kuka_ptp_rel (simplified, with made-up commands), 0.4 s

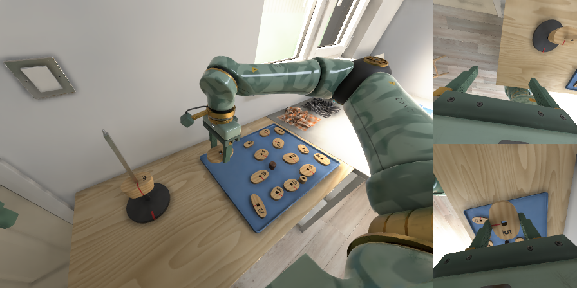R joints 118 48 -96 116 -115 109 -62, 464 -197 208, 0 0 -100, 100 9 0, 57. L joints 139 59 -101 122 156 -120 103, 414 256 298, 0 0 -100, 0 -100 0, 110. Torso joints 221. Base. Head -28 42. Camera 193 -39 521, 66 -35 -67, -47 -88 0

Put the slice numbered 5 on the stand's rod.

R: PTP_REL {A1 7.31, A2 -16.11, A3 2.34, A4 -18.05, A5 4.73, A6 7.45, A7 -5.02}
R: GRIP(55.5)
